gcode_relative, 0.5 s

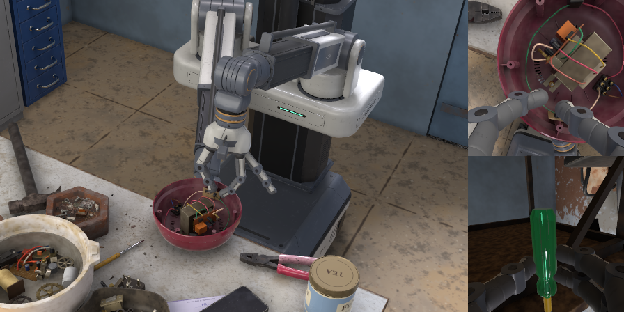R 725 195 667, 83 55 1, -55 83 -1, 14, tips 0 -16 145, 12 15 145, -12 14 145. L 717 206 863, 16 2 -99, 29 -96 3, 55, tips 0 18 145, 12 -6 145, -12 -102 130. Camera 1684 701 1753, -72 -35 -60, -48 88 6

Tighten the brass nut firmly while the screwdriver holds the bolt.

T1 G91 G1 X0.0 Y0.0 Z0.0 A0.0 B0.0 C0.0 S0.3
T1 M100 (middle) 0.0 0.9 1.2
T2 G91 G1 X5.2 Y-1.3 Z-24.6 A-1.4 B4.6 C-9.6 S54.3
